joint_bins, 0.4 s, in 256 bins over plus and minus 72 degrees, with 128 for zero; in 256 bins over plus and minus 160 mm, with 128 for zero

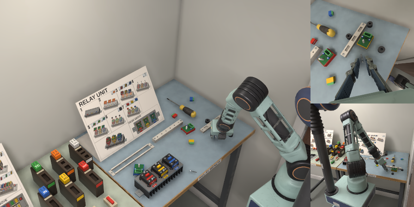R joints -43 37 -42 134 -18 -3 69, 478 -60 24, 39 -32 -86, -64 -77 0, 22. Torso joints 366. Base. Camera -357 1046 1382, 58 -49 -65, -62 -78 4

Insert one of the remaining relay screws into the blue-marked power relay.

128 128 128 128 128 128 128 22 128 128 128 128
